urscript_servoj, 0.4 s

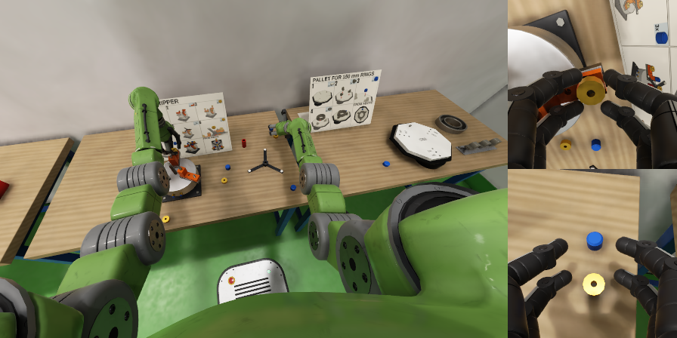R joints 14 25 42 16 42 -45 62, 797 -290 70, 76 14 -63, 17 -98 0, 45, tips 18 -31 146, 18 31 146, -18 31 146, -18 -30 146. L joints 5 52 12 41 49 -133 -155, 686 245 139, 0 0 -100, 94 -33 0, 19, tips 18 18 147, 18 -18 147, -18 -16 146, -18 17 147. Torso joints 756. Base. Camera 106 -15 741, 54 -11 -83, -21 -98 0
servoj([0.2378, 0.4301, 0.7399, 0.2748, 0.7275, -0.7787, 1.0779]) # right
rq_move(163) # right
set_thumb([0.018, -0.031, 0.146]) # right
set_index([0.018, 0.031, 0.146]) # right
set_middle([-0.018, 0.031, 0.146]) # right
set_ring([-0.018, -0.030, 0.146]) # right
servoj([0.0806, 0.9113, 0.2039, 0.7216, 0.8573, -2.3207, -2.7004]) # left
rq_move(216) # left
set_thumb([0.018, 0.018, 0.147]) # left
set_index([0.018, -0.018, 0.147]) # left
set_middle([-0.018, -0.016, 0.146]) # left
set_ring([-0.018, 0.017, 0.147]) # left
set_torso([0.756])
set_base([0.000, 0.000, 0.0000])

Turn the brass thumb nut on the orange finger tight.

servoj([0.2377, 0.4325, 0.7373, 0.2741, 0.7276, -0.7780, 1.0773]) # right
set_ring([-0.018, -0.031, 0.146]) # right
servoj([0.0805, 0.8660, 0.3181, 0.6410, 0.8352, -2.2882, -2.0113]) # left
rq_move(215) # left
set_index([0.018, -0.017, 0.147]) # left
set_middle([-0.018, -0.023, 0.148]) # left
set_base([0.000, 0.000, -0.0001])
